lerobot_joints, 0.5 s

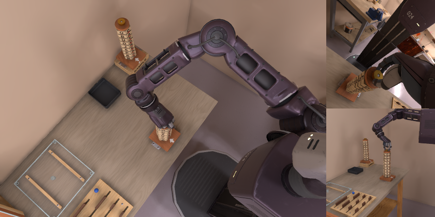R joints 103 11 -122 85 141 -81 -124, 400 -3 273, 0 0 -100, -100 2 0, 23, tips 13 21 104, 20 56 105, 5 57 105, -8 34 54, -18 33 49. Torso joints 761. Base. Camera 263 178 1083, 20 -25 -95, -79 -61 0
{"j1.pos": 102.6, "j2.pos": 10.8, "j3.pos": -122.0, "j4.pos": 84.5, "j5.pos": 141.0, "j6.pos": -80.5, "j7.pos": -123.8, "grip.pos": 28, "thumb_x.pos": 12.9, "thumb_y.pos": 21.2, "thumb_z.pos": 104.3, "index_x.pos": 20.1, "index_y.pos": 55.8, "index_z.pos": 105.2, "middle_x.pos": 5.1, "middle_y.pos": 56.8, "middle_z.pos": 104.8, "ring_x.pos": -8.3, "ring_y.pos": 33.7, "ring_z.pos": 54.0, "little_x.pos": -18.0, "little_y.pos": 32.9, "little_z.pos": 48.6, "t1.pos": 761.1, "forward.pos": 0.0, "left.pos": 0.0, "turn_left.pos": 0.0}

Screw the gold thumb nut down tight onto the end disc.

{"j1.pos": 101.5, "j2.pos": 28.0, "j3.pos": -118.3, "j4.pos": 100.7, "j5.pos": 136.2, "j6.pos": -51.5, "j7.pos": -78.5, "grip.pos": 9, "thumb_x.pos": 14.1, "thumb_y.pos": 38.3, "thumb_z.pos": 99.2, "index_x.pos": 19.2, "index_y.pos": 46.8, "index_z.pos": 102.0, "middle_x.pos": 4.4, "middle_y.pos": 46.6, "middle_z.pos": 101.9, "ring_x.pos": -8.2, "ring_y.pos": 33.7, "ring_z.pos": 50.1, "little_x.pos": -17.3, "little_y.pos": 33.4, "little_z.pos": 44.7, "t1.pos": 761.4, "forward.pos": 0.0, "left.pos": 0.0, "turn_left.pos": 0.0}
